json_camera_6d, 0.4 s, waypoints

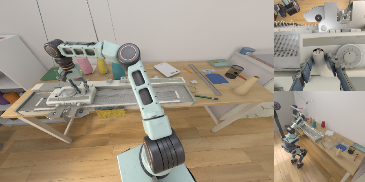R -373 -7 630, 0 69 73, -96 21 -20, 47. Base. Camera 526, 0 -69 -72
{"arm": {"position": [-0.373, -0.007, 0.630], "rotation": [0.293, 0.697, -0.655, -0.956, 0.213, -0.201], "gripper": 0.047}, "base": [0.000, 0.000, 0.000]}

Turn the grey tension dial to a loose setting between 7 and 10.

{"arm": {"position": [-0.375, -0.016, 0.620], "rotation": [0.302, 0.695, -0.652, -0.953, 0.220, -0.208], "gripper": 0.048}, "base": [0.000, 0.000, 0.000]}
